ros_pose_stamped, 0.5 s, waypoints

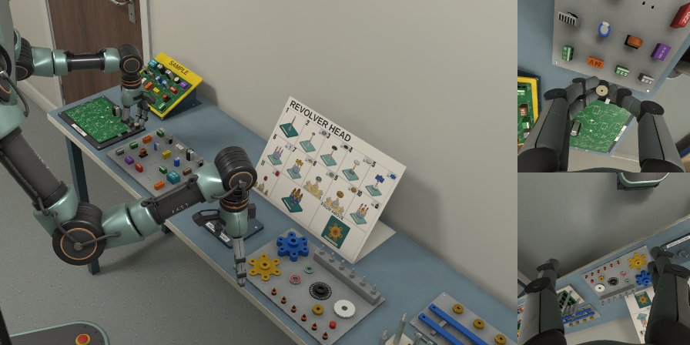R 509 -357 243, 0 0 -100, 0 100 0, 126, tips 0 -75 146, 12 74 147, -12 74 147. L 415 408 70, 2 2 -100, -76 -65 -3, 13, tips 0 15 146, 12 -15 147, -12 -15 147. Base. Camera 229 -1244 1245, 27 72 -64, 95 -30 6
right_pose: {position: {x: 0.5090, y: -0.3574, z: 0.2435}, orientation: {x: 0.000, y: -1.000, z: 0.000, w: 0.001}}
right_gripper: {position: 0.1261}
right_thumb: {thumb_x: 0.0000, thumb_y: -0.0749, thumb_z: 0.1456}
right_index: {index_x: 0.0115, index_y: 0.0736, index_z: 0.1467}
right_middle: {middle_x: -0.0115, middle_y: 0.0736, middle_z: 0.1467}
left_pose: {position: {x: 0.4148, y: 0.4082, z: 0.0701}, orientation: {x: -0.908, y: 0.420, z: -0.003, w: 0.013}}
left_gripper: {position: 0.0126}
left_thumb: {thumb_x: 0.0000, thumb_y: 0.0150, thumb_z: 0.1455}
left_index: {index_x: 0.0115, index_y: -0.0146, index_z: 0.1470}
left_middle: {middle_x: -0.0115, middle_y: -0.0149, middle_z: 0.1467}
base: {forward: 0.0000, left: 0.0000, turn_left: 0.000}

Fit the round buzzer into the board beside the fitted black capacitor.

right_pose: {position: {x: 0.5091, y: -0.3576, z: 0.2434}, orientation: {x: 0.000, y: -1.000, z: 0.000, w: 0.001}}
left_pose: {position: {x: 0.3894, y: 0.5233, z: 0.0546}, orientation: {x: -0.702, y: 0.712, z: -0.007, w: 0.007}}
left_gripper: {position: 0.0001}
left_thumb: {thumb_x: 0.0000, thumb_y: 0.0058, thumb_z: 0.1417}
left_index: {index_x: 0.0115, index_y: -0.0079, index_z: 0.1448}
left_middle: {middle_x: -0.0115, middle_y: -0.0085, middle_z: 0.1446}
base: {forward: -0.0001, left: -0.0002, turn_left: -0.001}
